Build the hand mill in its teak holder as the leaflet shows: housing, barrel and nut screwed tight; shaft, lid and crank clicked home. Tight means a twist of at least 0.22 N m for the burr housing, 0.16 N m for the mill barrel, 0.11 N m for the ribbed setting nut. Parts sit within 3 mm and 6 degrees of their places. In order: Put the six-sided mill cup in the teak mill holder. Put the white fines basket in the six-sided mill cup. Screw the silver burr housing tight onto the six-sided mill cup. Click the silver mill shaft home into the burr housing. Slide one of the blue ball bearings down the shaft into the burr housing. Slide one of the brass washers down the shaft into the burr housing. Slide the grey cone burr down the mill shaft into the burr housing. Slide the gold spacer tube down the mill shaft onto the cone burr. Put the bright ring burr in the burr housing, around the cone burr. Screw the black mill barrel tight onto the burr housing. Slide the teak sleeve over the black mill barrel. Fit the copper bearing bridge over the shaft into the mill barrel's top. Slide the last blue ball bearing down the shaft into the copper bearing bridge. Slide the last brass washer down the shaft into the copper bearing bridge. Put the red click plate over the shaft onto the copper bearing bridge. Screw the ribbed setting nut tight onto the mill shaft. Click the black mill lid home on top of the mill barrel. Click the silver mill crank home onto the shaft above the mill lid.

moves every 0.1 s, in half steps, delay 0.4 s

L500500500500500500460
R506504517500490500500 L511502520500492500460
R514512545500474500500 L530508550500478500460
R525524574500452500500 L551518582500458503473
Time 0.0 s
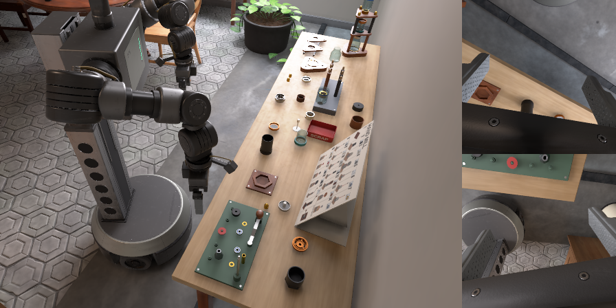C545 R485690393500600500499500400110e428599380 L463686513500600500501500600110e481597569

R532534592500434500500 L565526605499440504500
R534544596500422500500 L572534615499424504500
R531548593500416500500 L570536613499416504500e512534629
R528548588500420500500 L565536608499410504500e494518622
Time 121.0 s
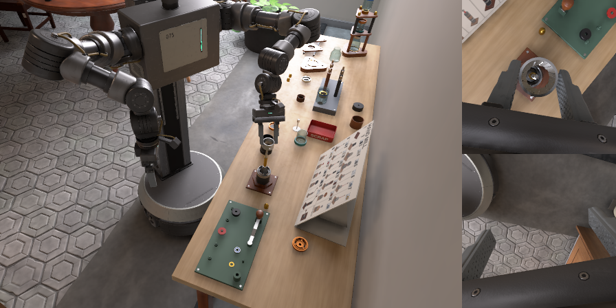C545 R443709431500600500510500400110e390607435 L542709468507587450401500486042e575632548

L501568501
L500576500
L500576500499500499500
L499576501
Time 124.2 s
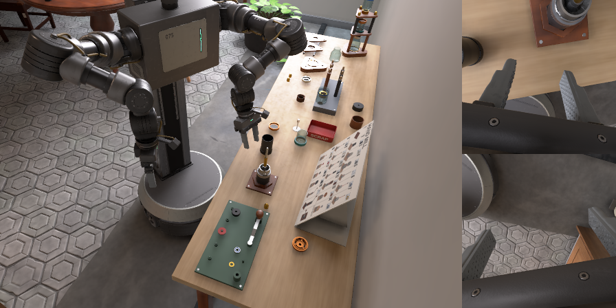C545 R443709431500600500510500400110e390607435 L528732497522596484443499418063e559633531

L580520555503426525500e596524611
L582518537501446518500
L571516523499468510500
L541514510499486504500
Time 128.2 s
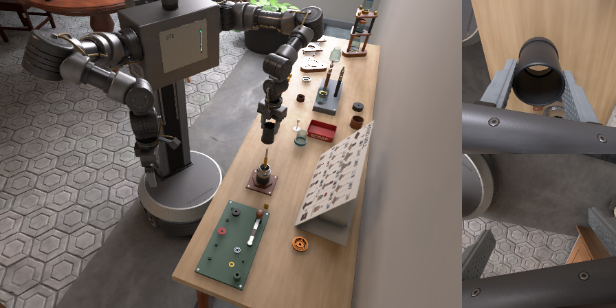C545 R443709431500600500510500400110e390607435 L547723506501600500590499456050e578629553

L485428417500406500500e438452455
L483432407499410499500e428466445
L480442401499420499500e420478439
L483472412499442499500e422488442
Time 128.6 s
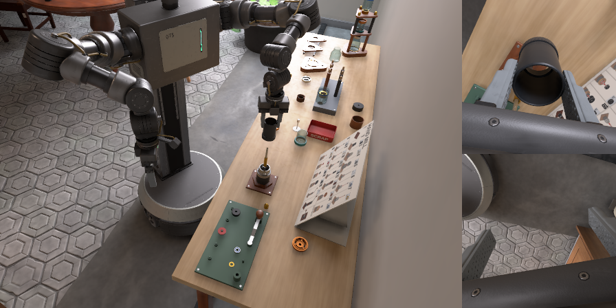C545 R443709431500600500510500400110e390607435 L545708493500600501598500518050e569618545

L489506432499468499500
L494520463499488499500
L500516486
hold
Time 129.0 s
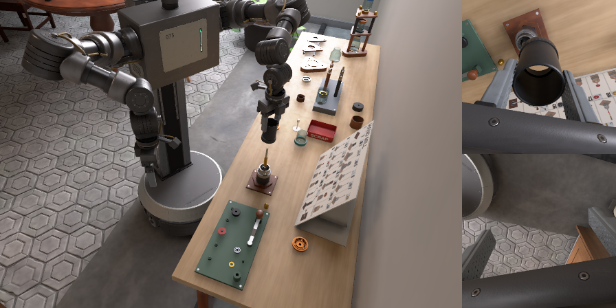C545 R443709431500600500510500400110e390607435 L542697475500600501575499567050e554613533

hold
hold
hold
hold
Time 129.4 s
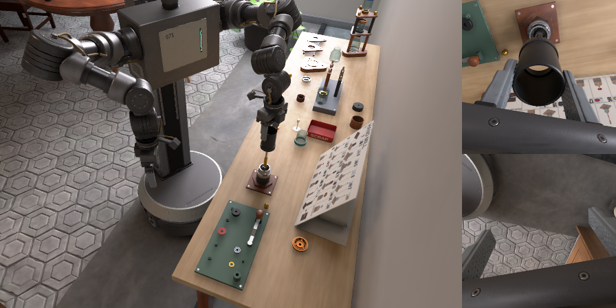C545 R443709431500600500510500400110e390607435 L541700470501600500571499571050e550615529

L500518503
L500540503500500503500
L500562503
L500572500
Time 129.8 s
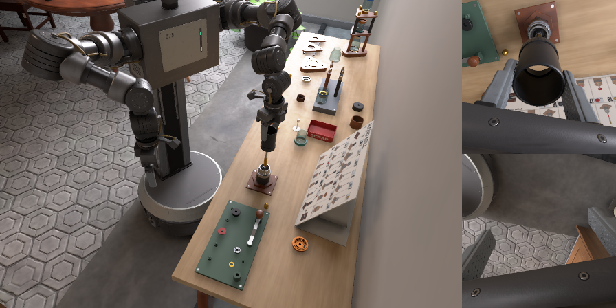C545 R443709431500600500510500400110e390607435 L541700470501600500571499570050e550615529

L500578500
L500578500
L500576500
L499572501
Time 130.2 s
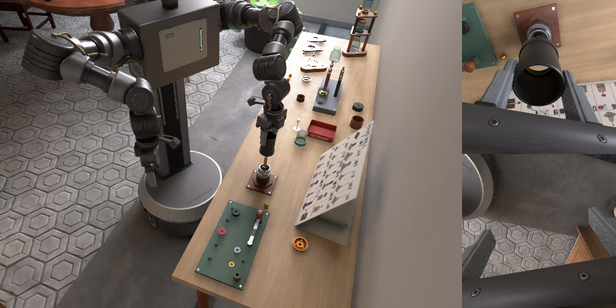C545 R443709431500600500510500400110e390607435 L541711470499600500571500570050e552622528

L499558501
L500542500
L500528500e500528497
L499520501e501526499
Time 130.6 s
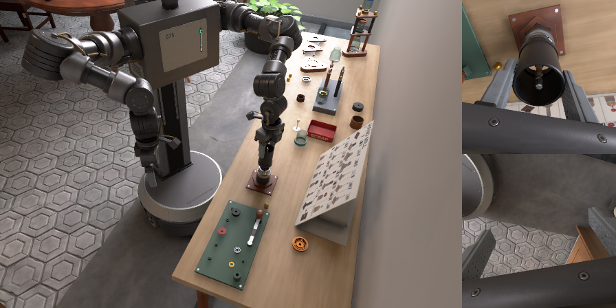C545 R443709431500600500510500400110e390607435 L541726470500600500571500570050e553633526

L499512501e503518500
L500504500
hold
hold
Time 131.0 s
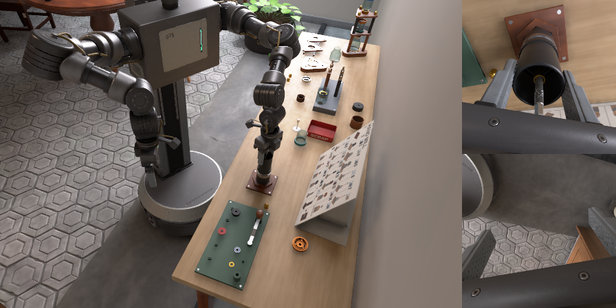C545 R443709431500600500510500400110e390607435 L541733470500600500571500570051e553639525

L500504500499524499500
L501504501499552499500
L501504501499590499500
L501504501500614500500
L501504501500630500500e487470496
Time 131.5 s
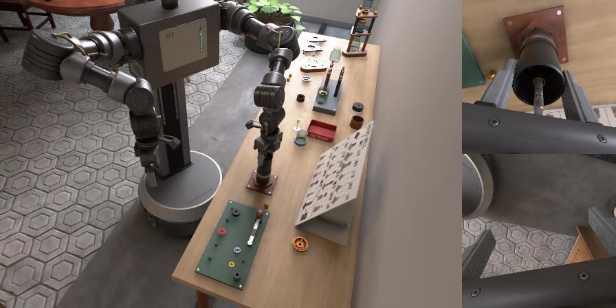C545 R443709431500600500510500400110e390607435 L541733470500600501571500570050e553640525

L501504501500632500500
L501504501500632500500e497490500
L503504500500632500500
L503504500500632500500e500502500
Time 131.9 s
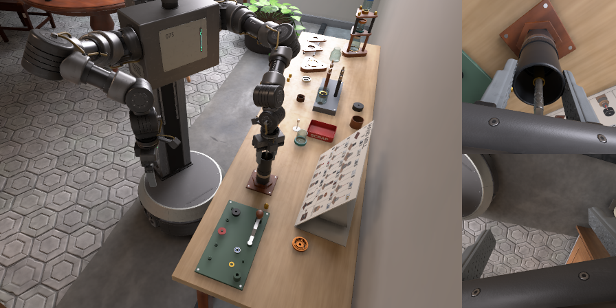C545 R443709431500600500510500400110e390607435 L541733470500600500599500515050e551636525

L501502499500632500500e500500500
L501502499500632500500e504508501
L501502499500634500500e504506501
L501502499499632501500e499502499
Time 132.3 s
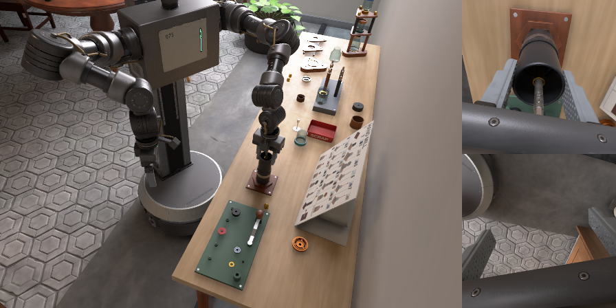C545 R443709431500600500510500400110e390607435 L542733470500600500574500433050e550633524

L501502499500630500500e494496497
L499502499500630500500e494496497
L499502499500630500500e499502499
L499502499501632501500e499504499
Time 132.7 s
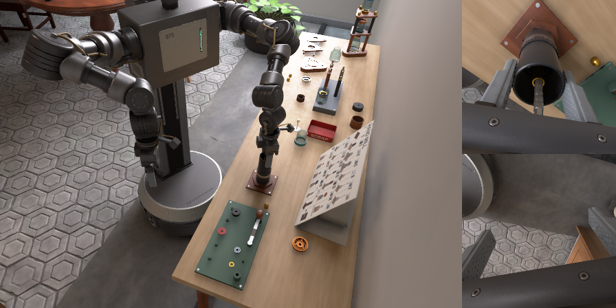C545 R443709431500600500510500400110e390607435 L542733470500600500482500402050e550634524

L499502499501632501500e499504499
L497502500500630500500e499504499
L499502501500630500500e500500500
L499502501500632500500e500500500
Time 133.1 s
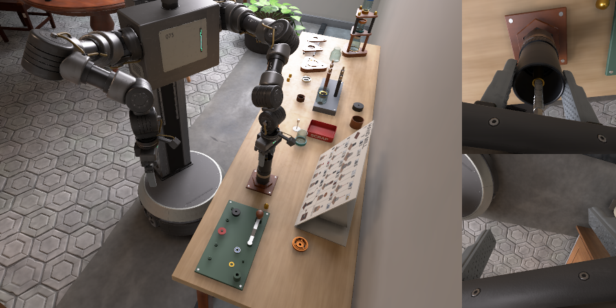C545 R443709431500600500510500400110e390607435 L542733469500600500419500442050e550634524

L499502501501632501500e500500500
L499502501500630500500e499502499
L499502501500630500500e499502499
L499502501500630500500
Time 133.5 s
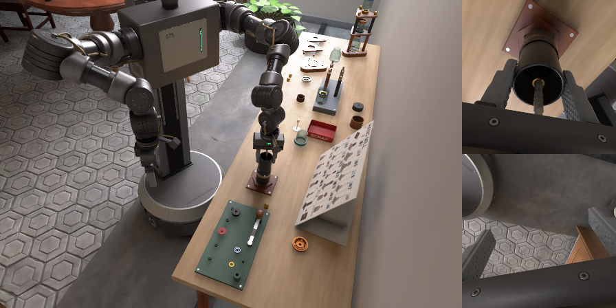C545 R443709431500600500510500400110e390607435 L541733469500600500404500527050e550634524

L499502501500626500500
L499502501500606500500
L499502501500580500500
L499502501500544500500
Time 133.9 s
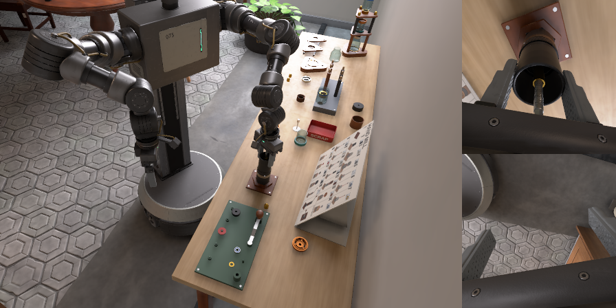C545 R443709431500600500510500400110e390607435 L541733470500600500460500591050e550633524

L499502501500518500500
hold
hold
L500502500500500500510
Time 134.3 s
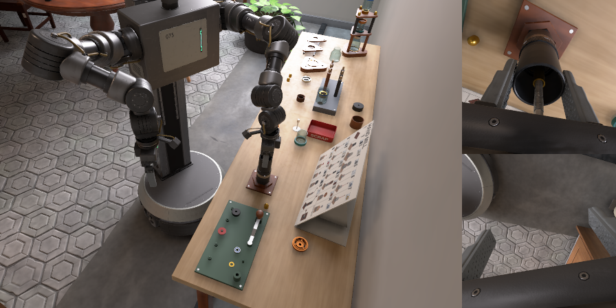C545 R443709431500600500510500400110e390607435 L541734470500600500527500596050e547629523

hold
hold
L500500500500498500500
L500500500500494500500
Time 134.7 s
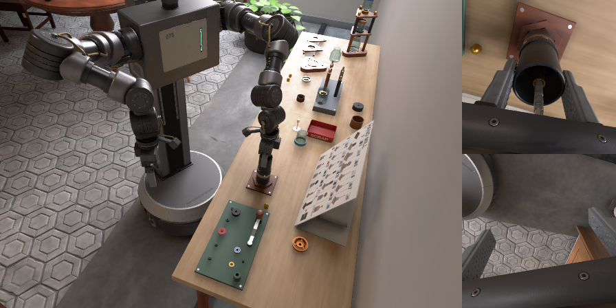C545 R443709431500600500510500400110e390607435 L541734470500600500528500596050e547629523

L500500500500476500500
L500498500500450500500
L500500500500416500500
L500500500500392500500
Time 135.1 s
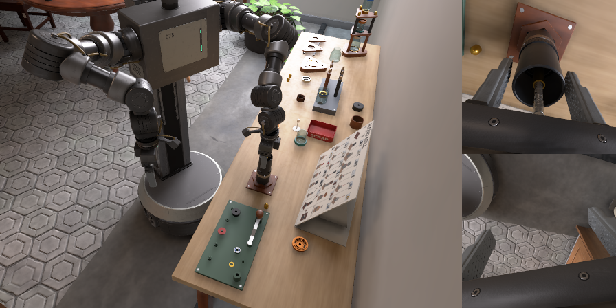C545 R443709431500600500510500400110e390607435 L541734470500600500528500596060e547629523

L501500499500380500500
L501498499500376500500
L501500499500376500500
L501500499500374500500
